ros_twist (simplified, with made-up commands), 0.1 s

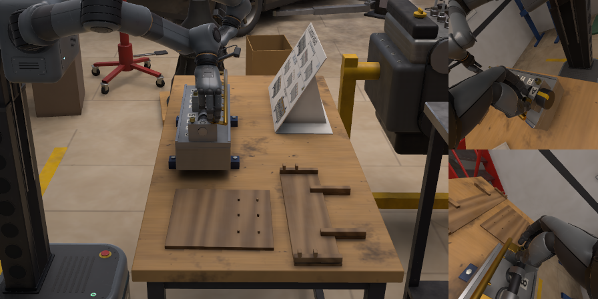R 581 -267 190, 1 -7 -100, 5 -100 7, 15, tips 17 32 123, 25 63 125, 6 63 124, -13 42 57. L 578 149 191, -4 -6 -100, 54 84 -7, 14, tips 16 -32 123, 25 -63 124, 6 -62 123, -14 -43 57. Base. Camera 617 -1826 865, 0 89 -45, 100 1 0

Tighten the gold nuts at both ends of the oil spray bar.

right_twist: {linear: {x: -0.004, y: 0.005, z: -0.003}, angular: {x: -0.01, y: 0.01, z: 2.11}}
right_gripper: {position: 0.021}
right_thumb: {thumb_x: 0.000, thumb_y: 0.000, thumb_z: 0.000}
right_index: {index_x: -0.008, index_y: -0.011, index_z: 0.000}
right_middle: {middle_x: 0.000, middle_y: 0.000, middle_z: 0.000}
right_ring: {ring_x: 0.001, ring_y: -0.010, ring_z: 0.016}
left_twist: {linear: {x: -0.003, y: -0.001, z: 0.000}, angular: {x: 0.01, y: 0.01, z: 2.02}}
left_gripper: {position: 0.015}
left_thumb: {thumb_x: -0.001, thumb_y: 0.012, thumb_z: -0.001}
left_index: {index_x: 0.000, index_y: 0.000, index_z: 0.000}
left_middle: {middle_x: 0.000, middle_y: 0.000, middle_z: 0.000}
left_ring: {ring_x: -0.001, ring_y: -0.003, ring_z: 0.018}
cmd_vel: {linear: {x: 0.000, y: 0.000}, angular: {z: 0.00}}
